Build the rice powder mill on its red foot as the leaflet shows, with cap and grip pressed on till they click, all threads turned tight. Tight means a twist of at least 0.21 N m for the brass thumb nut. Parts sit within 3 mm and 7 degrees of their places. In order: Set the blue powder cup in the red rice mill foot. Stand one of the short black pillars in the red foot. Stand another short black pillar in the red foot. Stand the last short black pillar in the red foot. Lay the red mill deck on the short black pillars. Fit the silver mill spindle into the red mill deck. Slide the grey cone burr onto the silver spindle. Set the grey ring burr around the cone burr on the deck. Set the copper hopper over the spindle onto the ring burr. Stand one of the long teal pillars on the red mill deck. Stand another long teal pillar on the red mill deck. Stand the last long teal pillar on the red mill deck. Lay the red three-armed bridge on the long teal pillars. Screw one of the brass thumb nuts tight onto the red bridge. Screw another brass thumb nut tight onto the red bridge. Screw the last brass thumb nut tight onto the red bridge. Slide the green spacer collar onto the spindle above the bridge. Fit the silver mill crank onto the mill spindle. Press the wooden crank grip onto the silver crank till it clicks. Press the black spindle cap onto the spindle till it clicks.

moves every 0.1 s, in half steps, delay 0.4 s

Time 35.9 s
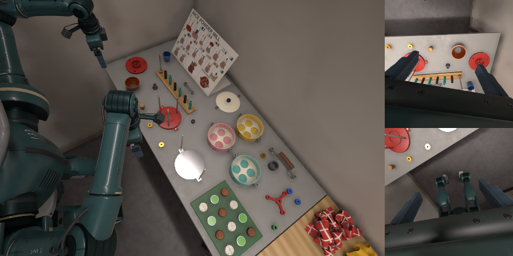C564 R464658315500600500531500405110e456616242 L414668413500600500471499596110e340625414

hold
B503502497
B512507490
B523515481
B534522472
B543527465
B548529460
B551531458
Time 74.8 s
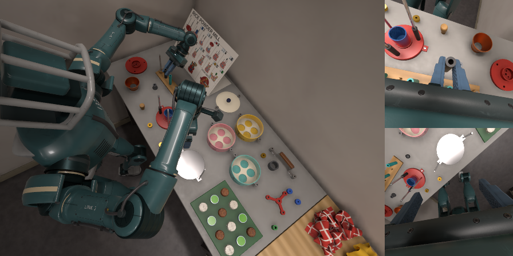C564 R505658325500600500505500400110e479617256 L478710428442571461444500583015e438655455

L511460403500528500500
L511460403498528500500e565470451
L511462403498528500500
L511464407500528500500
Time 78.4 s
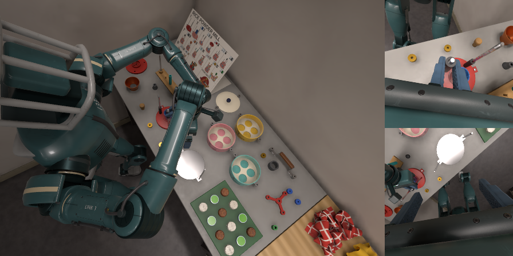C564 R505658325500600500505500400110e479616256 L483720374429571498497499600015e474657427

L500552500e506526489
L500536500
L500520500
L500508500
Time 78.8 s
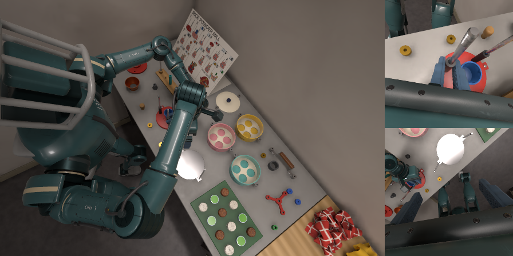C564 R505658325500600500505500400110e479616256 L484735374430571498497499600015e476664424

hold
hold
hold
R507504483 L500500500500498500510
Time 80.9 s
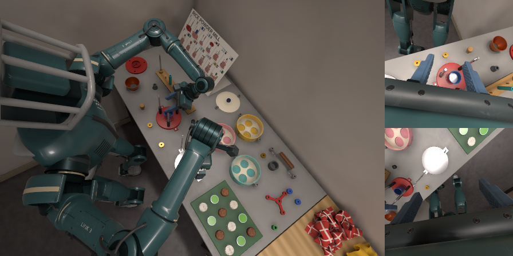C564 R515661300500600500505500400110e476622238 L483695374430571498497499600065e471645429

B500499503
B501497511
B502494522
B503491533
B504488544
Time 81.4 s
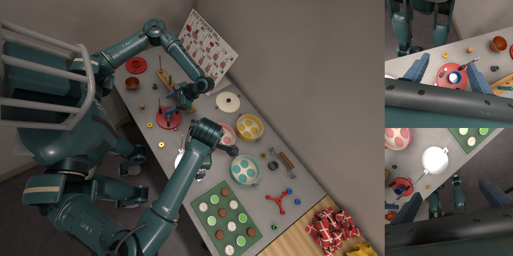C564 R515661300500600500505500400110e477622238 L483696374430571498496499600072e470645429

B506486554
B507483563
B508482569
B508481574
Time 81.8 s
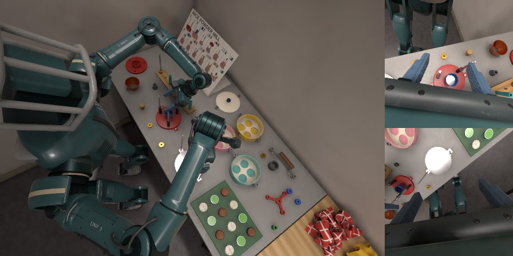C564 R518661307500600500514500401110e486622242 L480696378430571492487499599072e462645432

B509480577
B509479579
B509479579
B509480577
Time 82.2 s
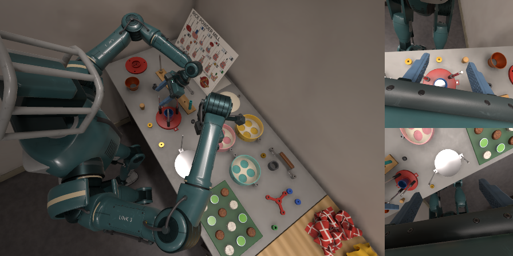C564 R523661324500600500534500406110e504622254 L471696386433571478468499595072e443645435

B508481573
B507482567
B507484560
B506487551
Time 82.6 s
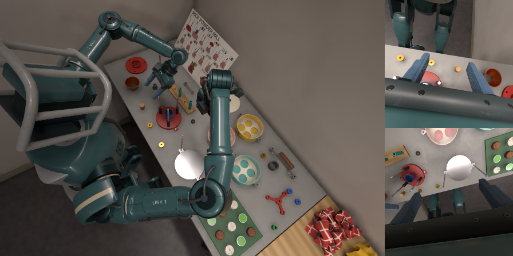C564 R525661344500600500555500417110e523622271 L460696392441571463446499584072e421645433

B504490541
B503492531
B502495520
hold
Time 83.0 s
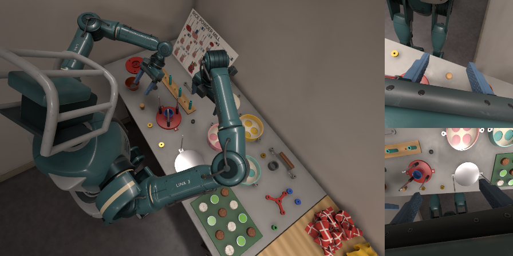C564 R523661360500600500569500428110e534622288 L450696395448571453432499573072e404645428

hold
hold
hold
hold
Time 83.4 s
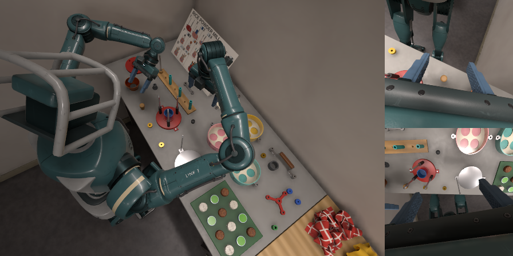C564 R521661366500600500574500433110e537622294 L446696396452571449427499569072e399645426

hold
L496510525506494497500
L491522554513486494500
L482538580521482491500
L479548595527480490500
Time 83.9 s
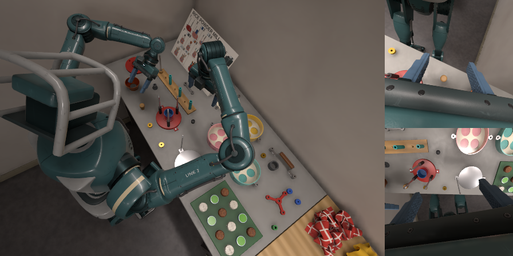C564 R521661365500600500574500433110e537622294 L446696396451571449427499569072e399645426

L480552601529476489500
L478554601528476487500e456508501
L478554603528478487500e462508500
L478552603528478487500e465510499
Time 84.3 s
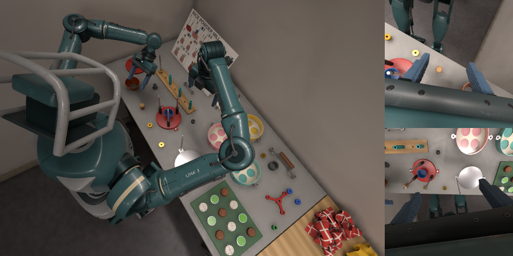C564 R521661365500600500574500433110e537622294 L444702408460579453421496561072e391647427

L478552603529476489500
L476552603531476489500
L478552603530478487500
L478550603528478487500
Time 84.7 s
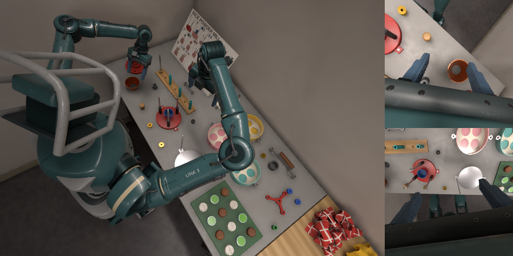C564 R521661365500600500574500433110e537622294 L439713430475590465411493545072e382650427

L478550605528476487500
L478550605529476489500e498514500
L479552597529478489500
L483554584525482490500
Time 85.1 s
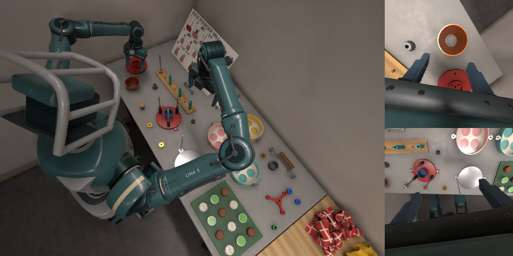C564 R521661365500600500574500433110e537622294 L434724452488598481404494527072e377654427

L489554555515488494500
L498546523508494497500
L503526506
hold
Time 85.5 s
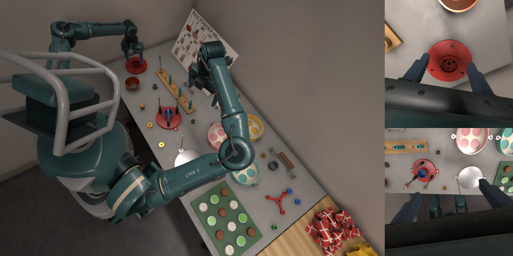C564 R521661365500600500574500433110e537622294 L430735474498600500400498510072e377658427

L502500500
hold
L500504500
L500516500
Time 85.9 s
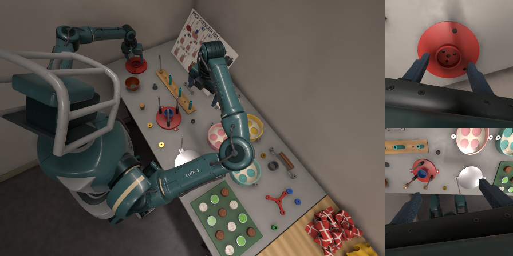C564 R521661365500600500574500433110e537622294 L429743479500600505400500505072e379661427

L500530500
L502536500
L502530500
L500518498
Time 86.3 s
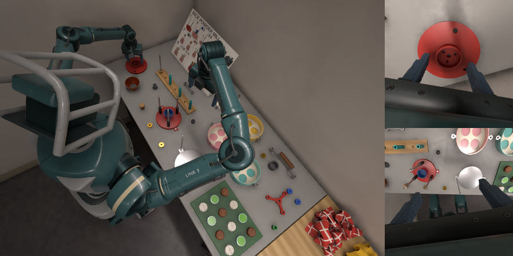C564 R521661365500600500574500433110e537622294 L429744479500600505400500505072e379662427

hold
hold
L500500500500500500460
L500500500500500500460
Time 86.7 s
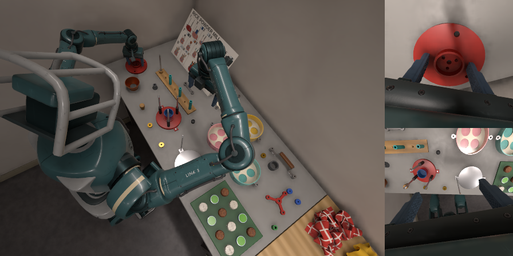C564 R521661365500600500574500433110e537622294 L429750479500600505400500505072e381665428

L500500500500500500460
L500500500500500500460
L500500500500500500490
L500500500500500500490
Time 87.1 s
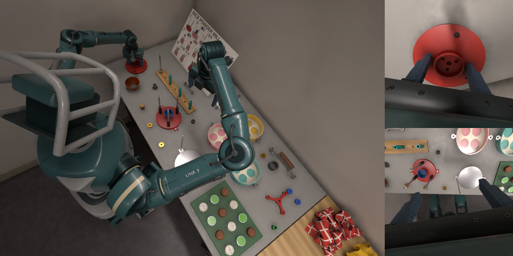C564 R521661365500600500574500433110e537622294 L429750479500600505400500505057e381665428

L500500500500500500490
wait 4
L500474500
L502444498500502500500
Re500500502 L509412491502508498500e477454498
L517396477500514500500
L526398459500524500500
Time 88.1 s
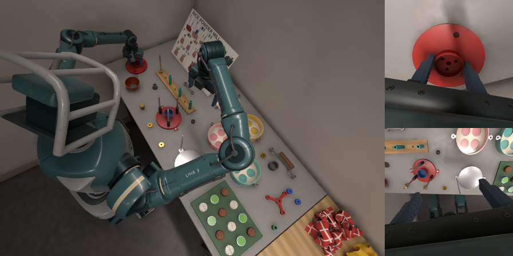C564 R521661365500600500574500433110e537622294 L429750479500600505400500505055e380665427

L535412442500536500500
L545428428500546500500
L551442417500552500500e497470496
L557452412500556500500
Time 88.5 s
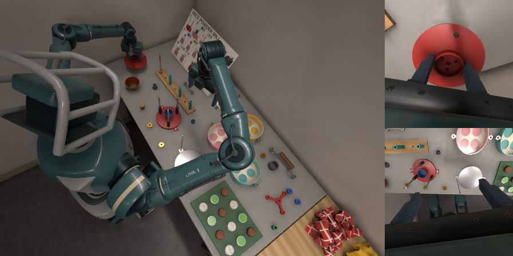C564 R521661365500600500574500433110e537622294 L431732475500600505401500513055e374655427

L556454410500558500500
L556456410498556500500
L556458410498556500500
L556458408500556500500e533476501
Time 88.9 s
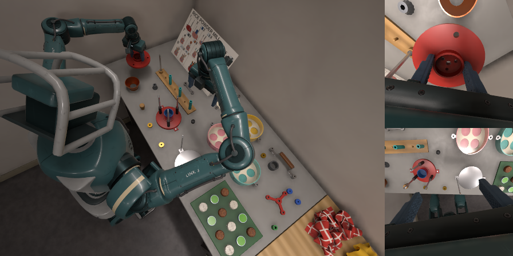C564 R521661365500600500574500432110e537622294 L440718459502600505411500546055e372649426

L556456408500556500500e538472500
L556456410500556500500e544474499
L556458410500556500500e550476498
L554458410500556500500e554476495
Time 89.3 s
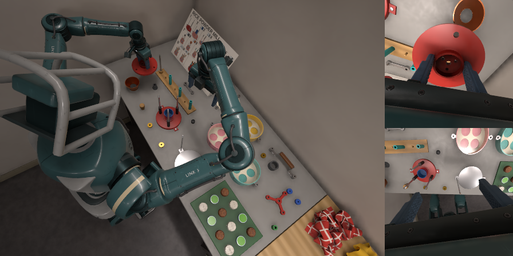C564 R521661366500600500574500433110e537622294 L452709440504600504438499579055e378645426

L554456408500556500500e560474492
L554456408498556500500e563476490
L554458410498558500500e568474485
L555464412500556498500
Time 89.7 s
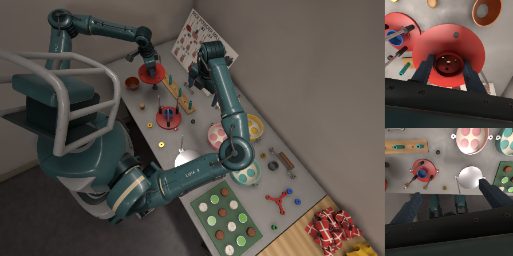C564 R521661366500600500574500433110e537622294 L464700421505600503476499597055e389640425

L553474414500552498500
L541506429500542500500
L529538451500530500500
L514552475500516498500
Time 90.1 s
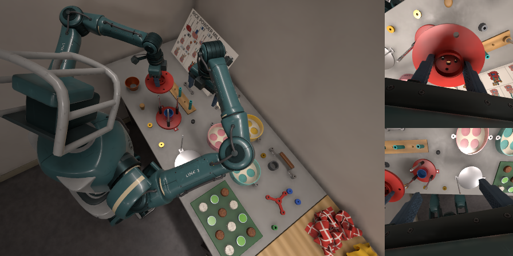C564 R521661365500600500574500433110e537622294 L475692401504600500519499598055e403635422

L505546491500506498500e511518502
L500526498500502500500e504508501
Le502500500
hold
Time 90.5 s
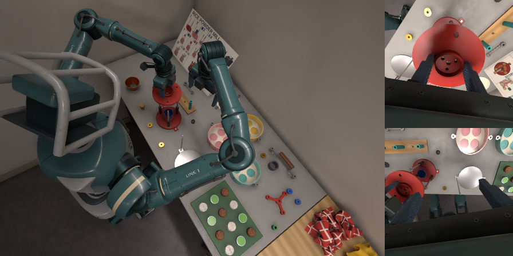C564 R521661365500600500574500433110e537622294 L484695388504600499546499589055e413638420

hold
L500500502
L500504502498498500500
L498510500
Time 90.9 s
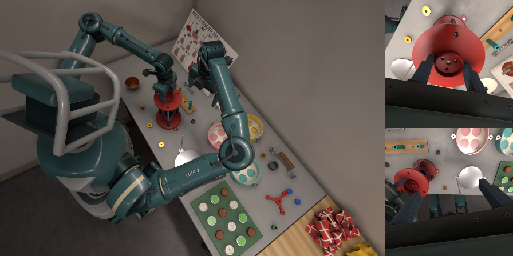C564 R521661365500600500574500433110e537622294 L484700388505600499547499588055e414639421

L498516500
L500520500
L500522500
L500522500
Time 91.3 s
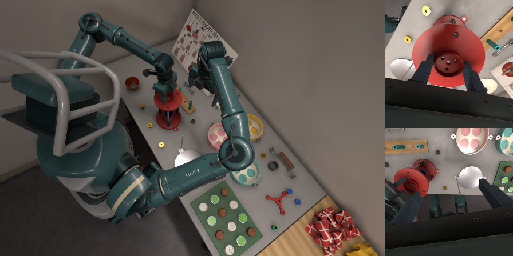C564 R521661365500600500574500433110e537622294 L484702388504600498546500589055e414639421

L500520500
hold
L500504498
hold
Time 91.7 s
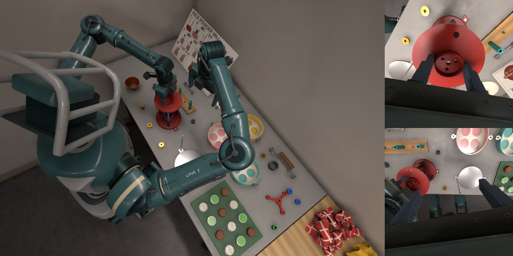C564 R521661365500600500574500433110e537622294 L484707388504600498546500589055e414642421

hold
L500500502
L499498504
L496498503502498500500
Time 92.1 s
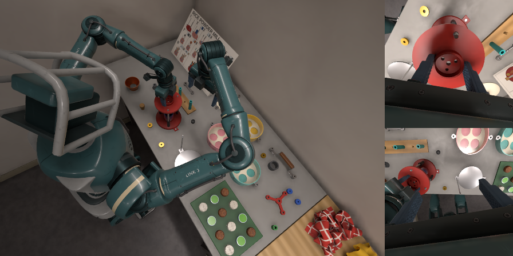C564 R521661365500600500574500433110e537622294 L484708388504600498547500588055e414643422

L496498501502496500500
L500496502502500500500
L503496504500502502500
hold
L500498500502496500500
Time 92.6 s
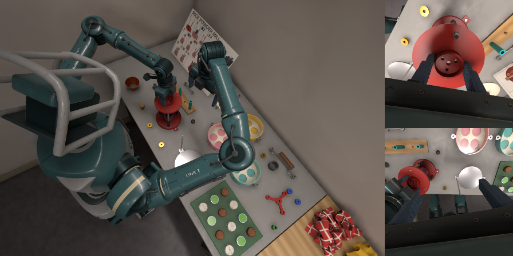C564 R521661365500600500574500432110e537622294 L483708388505600498546500589055e414643422

L500500500
L500500502
L500500502500500500500
hold
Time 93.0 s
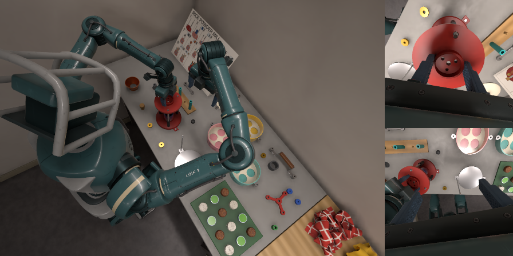C564 R521661365500600500574500433110e537622294 L484708388504600498547500588055e415643422

hold
hold
L500522502e502504500
L500548502e504514501
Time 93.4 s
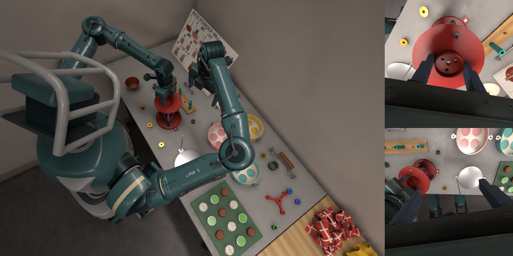C564 R521661365500600500574500433110e537622294 L484708388504600498547500588055e415643422

L500568502
L500574502
L500572502
L500560502
L500540502
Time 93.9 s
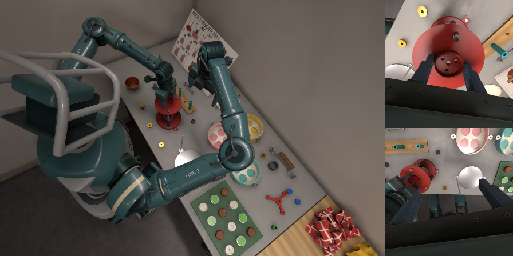C564 R521661365500600500574500433110e537622294 L484715388504600498547500588056e416646422

L500520500
L500508500
hold
hold
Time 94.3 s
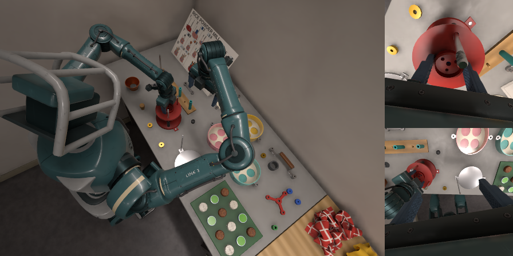C564 R521661365500600500574500433110e537622294 L484729388504600498546499589056e418654422

L500498500
hold
hold
L500498500500500500500
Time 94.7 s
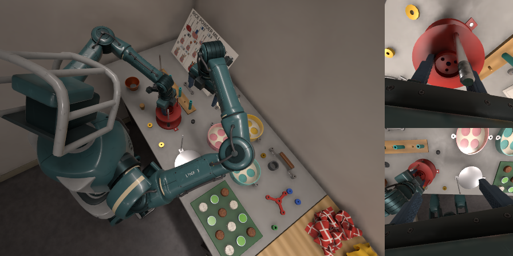C564 R521661365500600500574500433110e537622294 L484731388503600499547499589055e418654422

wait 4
L500500500500500500510
L500500500500500500509
hold
hold
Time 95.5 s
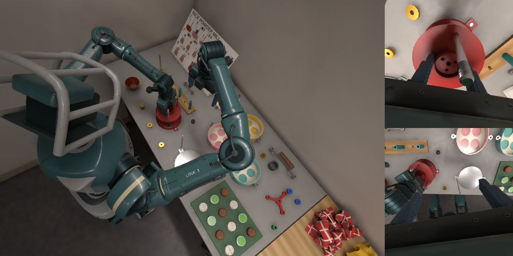C564 R521661365500600500574500433110e537622294 L484731388503600499547500588055e418654422

L500494500
L500474500500500498500
L500450500
L500422502500498500500
L499404508500496500500
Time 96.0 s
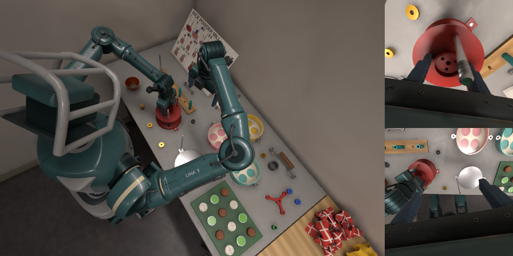C564 R521661365500600500574500433110e537622294 L484731388503600499547500588064e418654422

L495398521500492500500e477446498
L492404536500486502467
L489420560498476502500
L485442581498468502500
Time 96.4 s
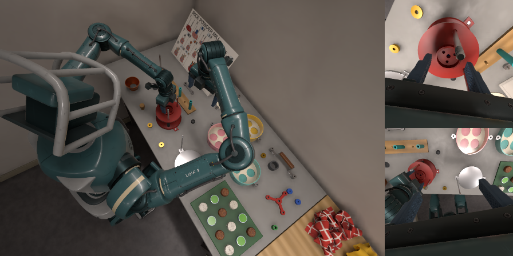C564 R521661365500600500574500433110e537622294 L484718389504600499546499589064e415647422

L481468596500462502500
L480490602500460502500
L480506604500458502500e469504507
L481514606500458502500
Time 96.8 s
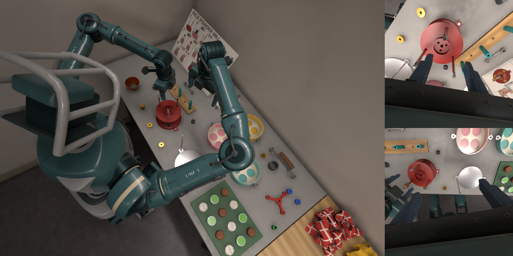C564 R521661365500600500574500433110e537622294 L482699398504600499533500594050e407640423

L480516604500458502500
L478518605500458502500
L478516605502458502500
L478516605502460502500e507510503
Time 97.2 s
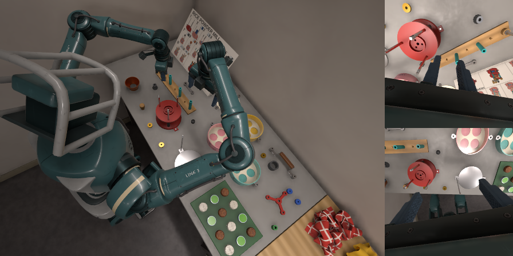C564 R521661365500600500574500433110e537622294 L477697420503600499504501600031e401641425

L480516604500460502500e514510500
L482516602500460502500e524514498
L482522590500464502500
L485528573500470502500
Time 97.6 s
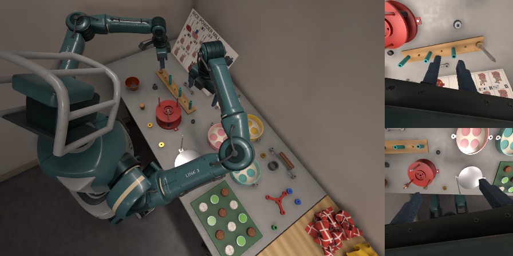C564 R521661365500600500574500433110e537622294 L473701442502600500473501596031e400644426

L493534546502482502500
L499536520502492500500
L501522504
L500508500
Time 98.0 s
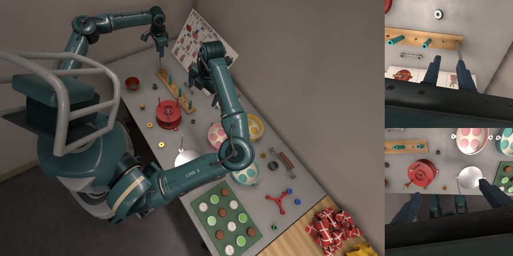C564 R521661365500600500574500433110e537622294 L469705463500600499447501585031e405648425

hold
hold
hold
L500502500
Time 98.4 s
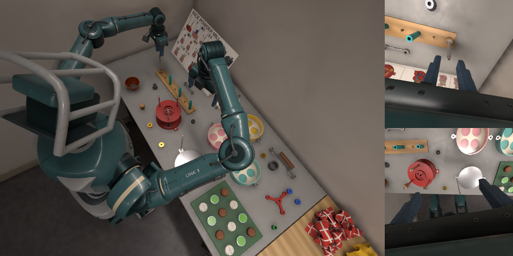C564 R521661365500600500574500433110e537622294 L468711467500600500442500581031e407651425

L500516500500498500500
L500532500500496502500
L500540500
L500538500502498500500
L500534500
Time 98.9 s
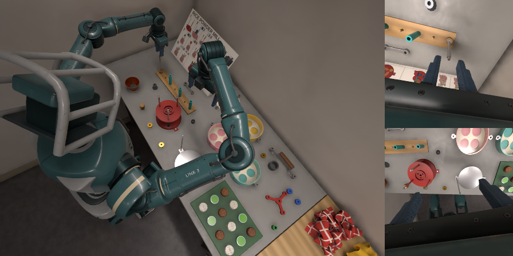C564 R521661365500600500574500433110e537622294 L469712467500600500442500581031e407652425

L500530500
L500518500
L500506500
hold
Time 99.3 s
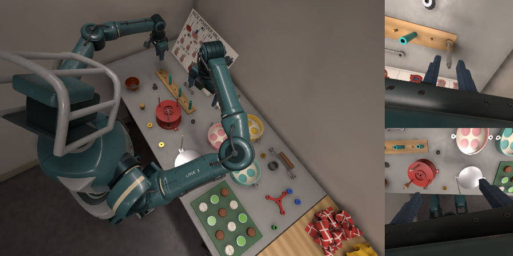C564 R521661365500600500574500433110e537622294 L469720467500600501440499580031e407656426

L500500500500500500469
hold
hold
hold
hold
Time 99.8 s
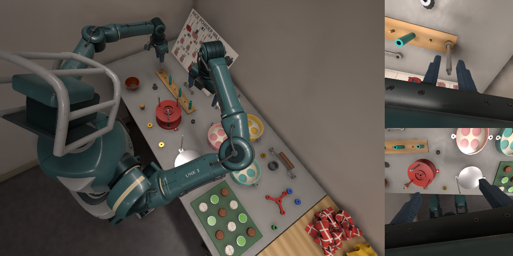C564 R521661365500600500574500433110e537622294 L469722467500600501440499580031e407657426

hold
hold
hold
L500476500e502482500
